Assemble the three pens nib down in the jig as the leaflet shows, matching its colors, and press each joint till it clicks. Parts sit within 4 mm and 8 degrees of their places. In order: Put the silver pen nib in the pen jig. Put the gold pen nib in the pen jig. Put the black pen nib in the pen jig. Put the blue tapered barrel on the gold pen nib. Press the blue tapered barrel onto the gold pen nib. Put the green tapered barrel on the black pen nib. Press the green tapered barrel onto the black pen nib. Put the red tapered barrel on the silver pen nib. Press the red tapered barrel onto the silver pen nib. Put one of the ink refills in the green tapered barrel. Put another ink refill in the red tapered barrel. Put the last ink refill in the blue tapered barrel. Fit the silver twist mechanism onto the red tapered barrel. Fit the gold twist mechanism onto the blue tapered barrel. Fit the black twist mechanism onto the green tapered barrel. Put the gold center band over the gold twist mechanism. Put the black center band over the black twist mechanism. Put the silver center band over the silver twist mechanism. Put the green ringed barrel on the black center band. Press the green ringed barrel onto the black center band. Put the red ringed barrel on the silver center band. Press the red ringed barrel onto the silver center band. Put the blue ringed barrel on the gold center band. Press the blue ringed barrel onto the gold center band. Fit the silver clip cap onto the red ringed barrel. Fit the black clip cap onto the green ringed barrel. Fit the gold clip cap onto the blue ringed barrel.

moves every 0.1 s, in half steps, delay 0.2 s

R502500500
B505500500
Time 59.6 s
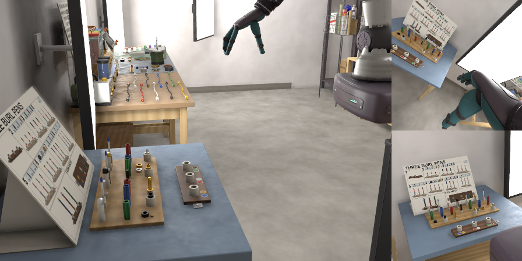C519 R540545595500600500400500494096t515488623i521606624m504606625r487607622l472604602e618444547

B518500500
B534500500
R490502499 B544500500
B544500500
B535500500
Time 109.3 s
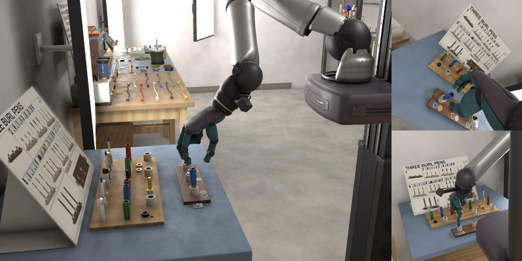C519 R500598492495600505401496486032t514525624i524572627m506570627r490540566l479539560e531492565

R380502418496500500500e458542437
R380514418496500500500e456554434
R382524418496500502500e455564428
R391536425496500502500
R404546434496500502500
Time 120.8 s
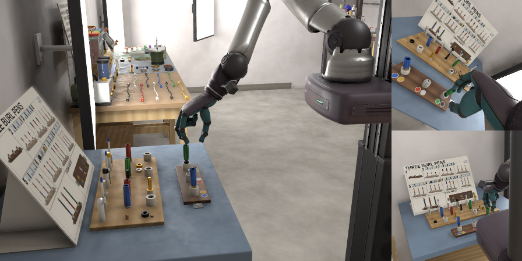C519 R497599533497600501401497486029t515525624i523568625m507569625r490540566l479539559e559489596

R498514498
R502516502
R504518504
R506522503
R506522503i501501501m500501502
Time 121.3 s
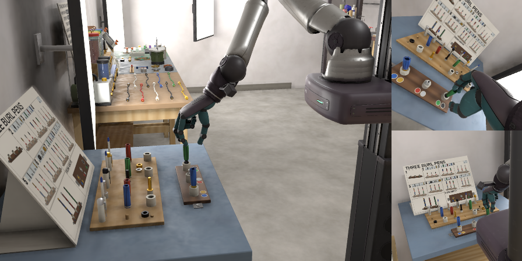C519 R496601533496600501401496486028t515525624i523567625m507568624r490540566l479539559e557491596

R506522503i501502501
R506516503
Ri501503501m499503502
Ri501504501
Rm499504502
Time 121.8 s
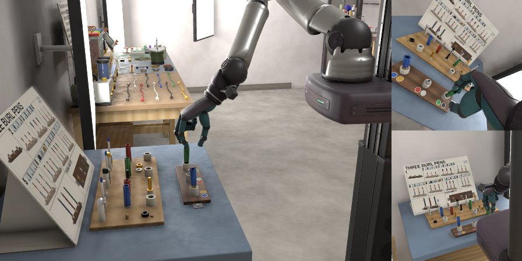C519 R496602533495600501401495486027t515525624i524566625m507567624r490540566l479539559e557494597

Ri501504502
Ri501504502m500504502
Ri501504502
Ri501504501
R504518502
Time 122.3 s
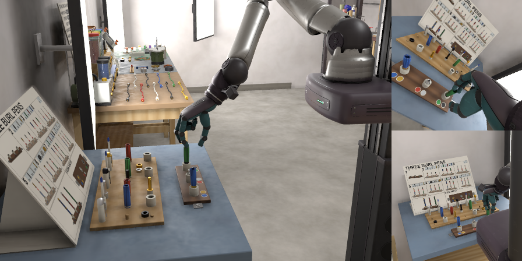C519 R496602533495600501401495486028t515525624i524568625m506568625r490540566l479539559e557494598

R504512502
R504502502
R502486500e505476488
R500466496
R486450483500498498500i500501500
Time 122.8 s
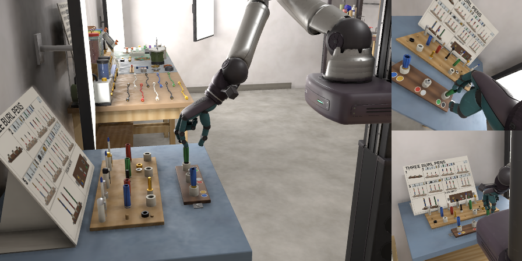C519 R496602533495600501401495486030t515525624i524569626m506570626r490540566l479539559e558493598

R469444465500496500500i499498499m500498499
R445452443500494500500i499497499e462456437
R425464422500492500500e439476429
R409478408500490502500
R401488400500488502500
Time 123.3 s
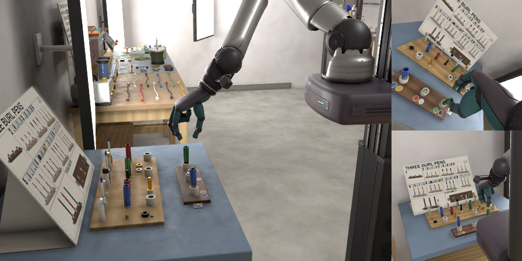C519 R491594528496600501401496484030t515525624i524569625m506569626r490540566l479539559e557484591

R398498397500486502500e415522419
R398504397500486502500e417532419
R401514400500488502500e419544423
R401526402500488502500e421554423
R410540412500490502500
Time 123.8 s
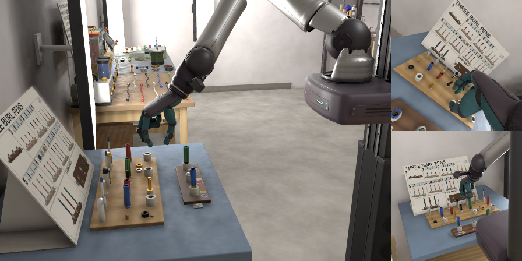C519 R471593509496600501403496476029t515525624i524568625m506569626r490540566l479539559e541485575

R425554424498490502500
R447566446
R469576471
R487576487500498502500
R496570498e478566500
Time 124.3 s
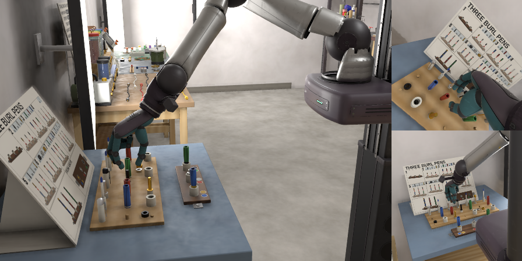C519 R455602493496600500405496470029t515525624i524568625m506569626r490540566l479539559e527497562

R500556500
R502544502
R502530502
R502518502
hold
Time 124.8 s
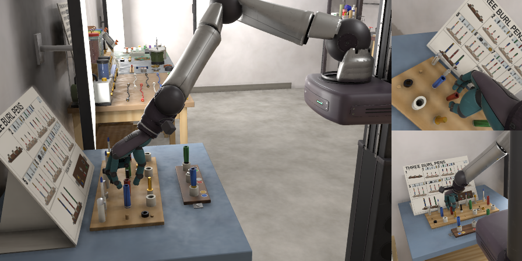C519 R454614492495600500405495469029t515525624i524568625m506569626r490540566l479539559e522508560

R502504500
hold
hold
hold
hold
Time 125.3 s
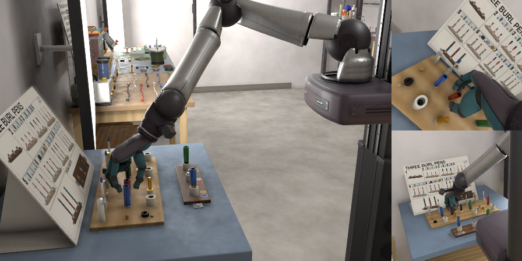C519 R454616492495600500405495469029t515525624i524568625m506569626r490540566l479539559e522510560

R502498502t500504500i500495500m500494500
hold
R504498502t500504500m500494500
Rt500504500i500495500m500494500
Rt500504500i500495500m500494500
Ri500495500m500494499
Rt500504500i500495500m500494499
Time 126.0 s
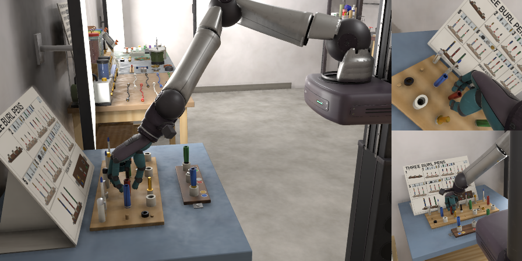C519 R454616492495600500405495469019t515529624i524563625m506562626r490540566l479539559e522510560

Rt500504500i500495500m500494500
Rt500499500i500495500m501500500
Rt500505499i499498499m500498499
Rt501511497i499496498m500496497r500500498l500501498
Rt501514496m499494497r500500497l501500497
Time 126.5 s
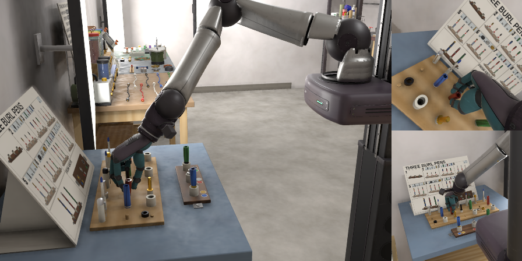C519 R454616492495600500405495469010t515532625i524557626m506556626r490540566l479539559e522510561

Rt501510497m500495497
Rr500500497l501500497
Rt500508497r500500497
Rl500500498
Rm499495498r500500497l500500498
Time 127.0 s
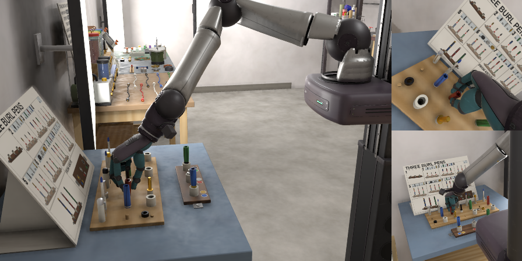C519 R454616492495600500405495469008t516534624i524557626m507556625r490540563l479539556e522510561

hold
Rt500508498r500501497l500501498
hold
hold
R502492502r499501499l500501499
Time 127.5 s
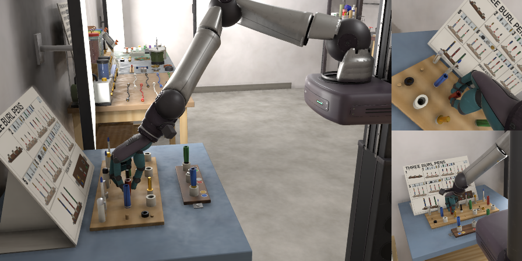C519 R454616492495600500405495469008t516534624i524557625m506556625r490540559l479540553e522510561

R502482502
R502468502
R504454502m500496498r500501499l500501499
R515442509500502500500
R534438517500504500500e526448524
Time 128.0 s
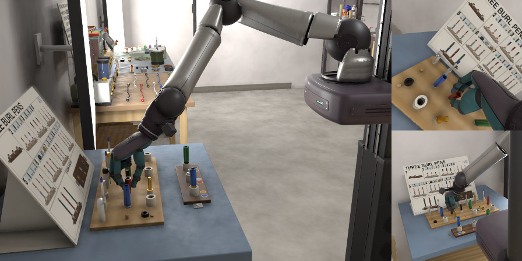C519 R454614492495600500405495469008t516534624i524557625m506556625r490541557l478541552e522509560

R563440533500508500500e538446543
R588446544500512500500e547446558
R607454557500514500500e554448563
R618464562500514500500t500509497i499495498m500495498r500501500e558454567
R624476563500514500500t500511497i498494498e558464567
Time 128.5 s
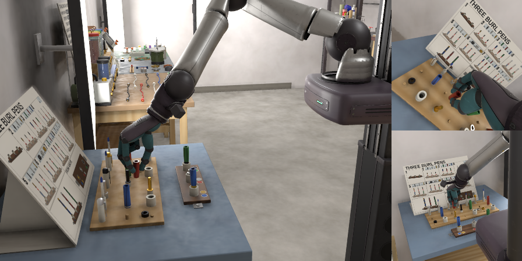C519 R462603496495600500404495473008t516534624i524557625m506556625r490542556l478542551e528499566

R626490563500514500500t500512496m500494497e554478565
R616506558500514500500e543494558
R601520549500512498500i499493497e533510551
R571526534500508498500
R546526520t499509497i499494498m500495498
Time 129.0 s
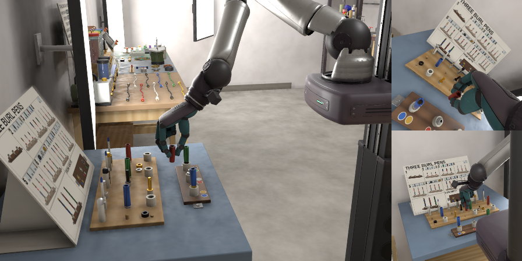C519 R485599508494600501402494482008t516534624i523557625m506556625r490543556l478542551e539492579

R523518510t499508498i499496499m500496498
R512512505500502500500
hold
hold
hold
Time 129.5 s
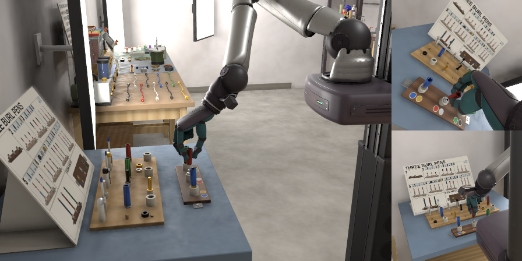C519 R494603512495600501401495486008t515534624i524557625m507556625r490543556l478542551e541496584

hold
R500506502498500498500
R500514502496500496500
R500518504495500494500
R500518502496500496500
R500516502
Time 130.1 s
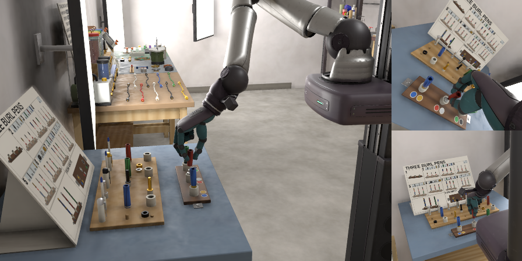C519 R494605513496600500401496486008t515534624i524557625m507556625r490543556l478542551e541497584

R500516500
R500514500
R502514500
hold
Rt501511497i499495498m499495498
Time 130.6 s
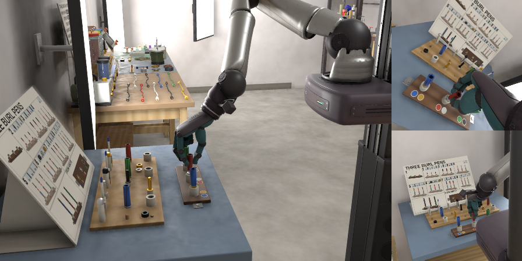C519 R494608513497600498401497486008t515534624i524557625m507556625r490543556l478542551e540499585

Rt501512496
Rt501513496i499494498
Rm500495498
hold
hold
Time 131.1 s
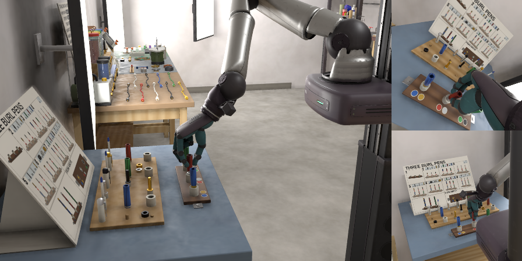C519 R494609513497600498401497486007t515534624i524556625m506555624r490543556l478542551e540500585

Rt501506498i499497499m500497499
Rt499500500i499500500m499500500
Rt500498500i500502500m500502500
Rt500496500i500504500m500505500
Rt501491500i501512500m500512500r500499502l500499501
Rt501491500i500511500m500512500r500498504l501497503
Rt500495500i500508500m500508500r500499503l500499504
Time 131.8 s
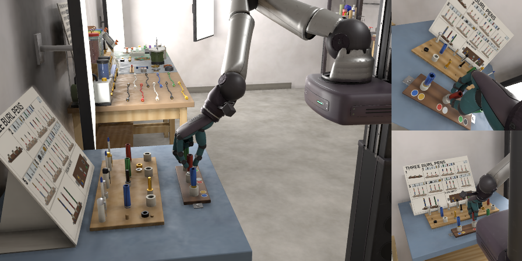C519 R494609513497600498401497486011t514532624i524558625m506558625r490543556l478542551e539501585

Rt500499500i499502500m501502501r500499506l500499503
R502494500l500501504
R502484500r500499505l501499505
R502468500r500500502e512472497
R502450502r500500502e522452498
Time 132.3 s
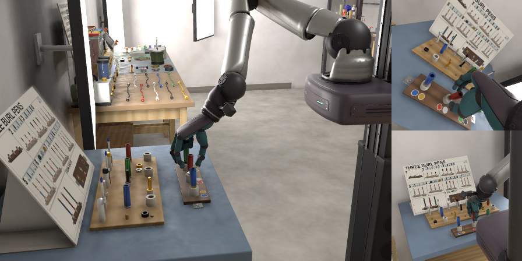C519 R494609513497600498401497486029t515525624i524569625m506568625r490541563l478540555e539501585

R508444501e528446498
R518450502
R528466502
R534482503
R528492504
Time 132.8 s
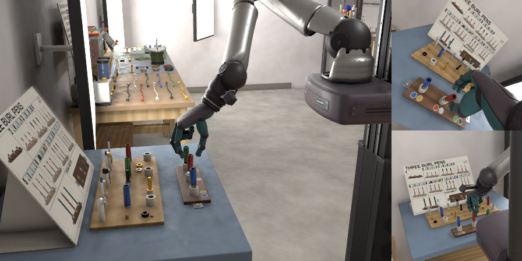C519 R495601513497600498401497486029t515525624i524568625m507568626r490540566l479539559e543493585

hold
R510498501
hold
hold
hold
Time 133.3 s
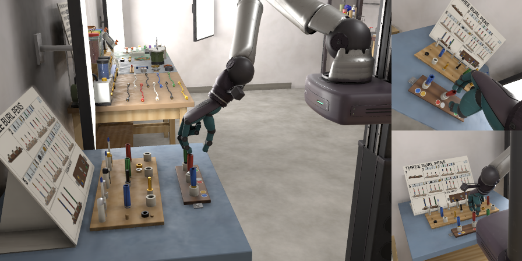C519 R499599513497600498401497486029t515525624i524568625m507568626r490540566l479539559e546490585

R504506502
R506514503
R506520503
R502522502
R500522498
R498524498m500502500e486530505
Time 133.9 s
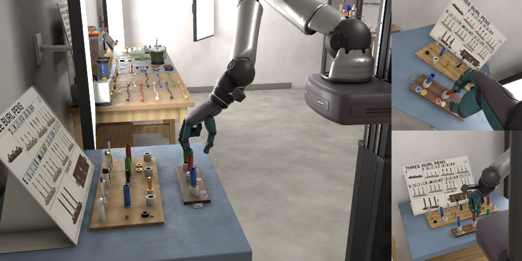C519 R500601514497600498401497486029t515525624i524568625m507568625r490540566l479539559e545492586

R500524500
Ri500503501
Rm500504501
Ri501504502m499504502
hold
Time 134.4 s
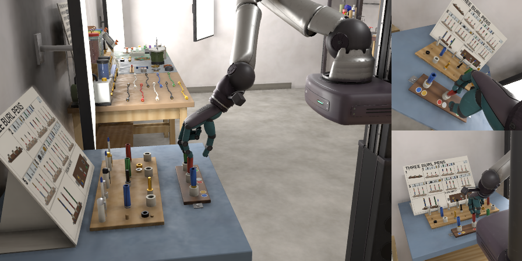C519 R499602513496600498401495486027t515525624i523566624m506567624r490540566l479539559e544495587

hold
R504508502i500504501m500504502
R504500502
R502490502
R502482500
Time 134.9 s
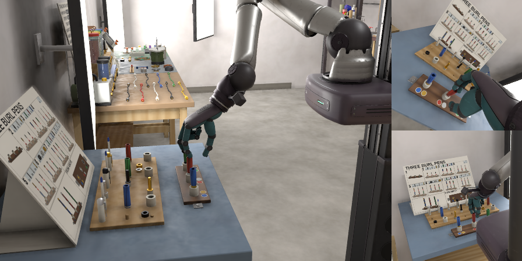C519 R499602513495600498401495486029t515525624i524568625m506568625r490540566l479539559e544495587

R502482498i500501500m501501501
Ri500498499m501499499
R504492500m500498499
Rm500498499
hold
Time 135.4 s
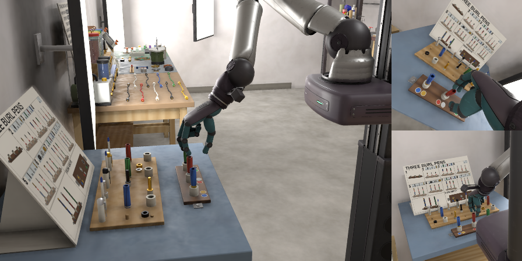C519 R499600513497600498401497486032t515525624i524571626m507571626r490540566l479539559e545492586

hold
Rm500499500
Rt500496501i500505502m499496498
Rt500485502i498517503m499483486
Rt500473501i495528501m499477469
Rt500471499i494527498m500480459
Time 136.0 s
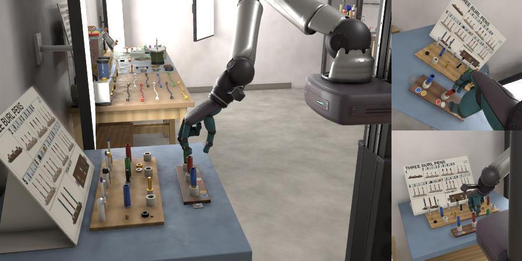C519 R499600513497600498401497486032t515523625i524572626m506567624r490540566l479539559e545491586

Rt500476497i494520496m501492467
Ri496510497m501499481
Rm500499491
hold
R502498500t500505501i499495501
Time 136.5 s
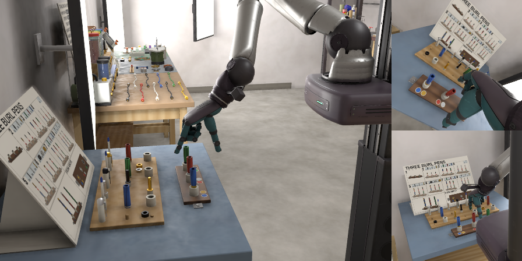C519 R499600513497600498401497486071t515489623i516605624m506545578r490540566l479539559e545491586

R498488502t500511501i499483501
R490476505t500515501
R469462517t500513500i500487500e523460492
R446452529t500512500i500487500e531448489
R418450543t500513500i500486500e533444485
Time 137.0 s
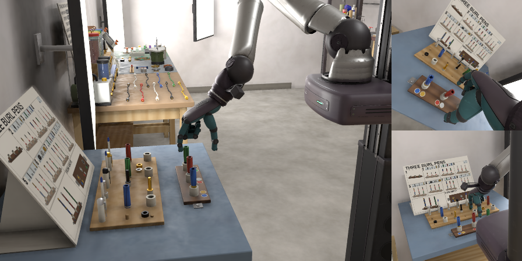C519 R498598514497600498401497486051t515501624i515589625m506543575r490540566l479539559e546489585

R396452555t500514500i500487500e524448476
R381460561t500511500i500488500e509460469
R373466563t500509500i500488500e495470464
R371474564500500502500t500508500i500493500e483484461
R369480566t500509500i500495500e471498464
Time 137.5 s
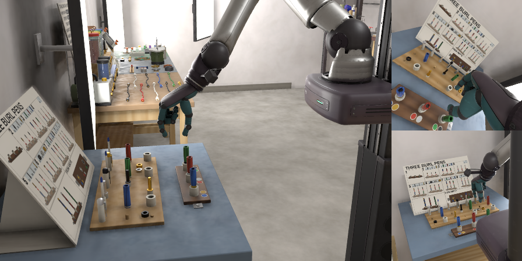C519 R481590523498600498401498486024t515519624i515571625m506543574r490540566l479539559e551480582

R369488566502500502500t500503499i500495499m500501500e464522479
R367492566t501513497i502484496m500500498r500500498l500500498
R369500566t500503499i500497499m500501500r500499500l501500500
R371508566t501514497i502489497m500500498r500500499l500500499
R379522561t500498502i499508503m500500501r500500501l500500501
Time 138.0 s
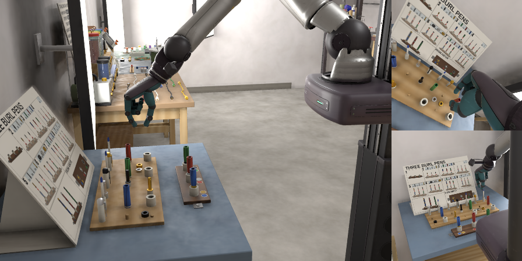C519 R455587536498600499401498486005t516531623i516557623m506543573r490540565l479539559e546480576

R393534556t500503500i500498500m500500499
R421550541t499494502i498509502m500500501r500500501
R452558526t499496501m500500501
R477562512i499506501
R490556505
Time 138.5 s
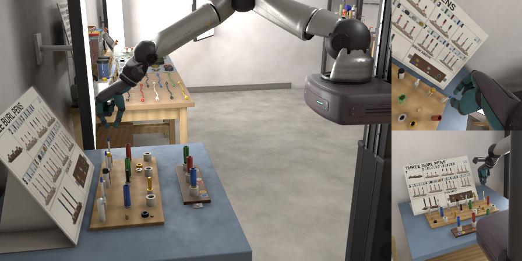C519 R434592546498600499401498486002t516534623i516558624m506544573r490540566l479539559e537501583

R498548502
R502536500
R502524500500500502500
R502514500
hold
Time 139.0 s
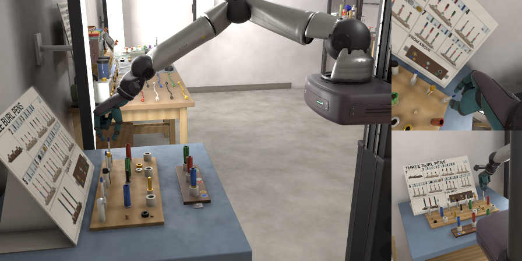C519 R431603548497600499401497486009t515530624i515563625m506544575r490540566l479539559e533510582

hold
hold
hold
Rt500506500i500496500
hold
Rt500506500i500496500
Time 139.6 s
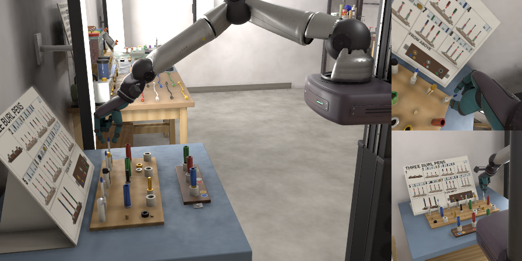C519 R431604548497600499401497486009t515530625i515563625m506544575r490540566l479539559e533510582

Rt500505500i500495500
Rt500505500
Rt500505500i500495500
Rt500502500
Rt501504498i501495498m500500498r500500499l500500499
